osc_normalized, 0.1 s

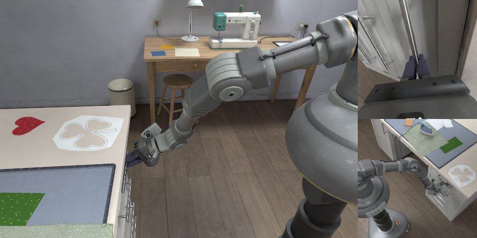R 240 635 40, 1 86 -50, 0 50 86, 12. Camera -444 508 693, 82 -9 -56, -9 -100 2

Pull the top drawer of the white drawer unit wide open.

[0.000, -0.052, -0.003, -0.008, 0.005, -0.001, 1.00]
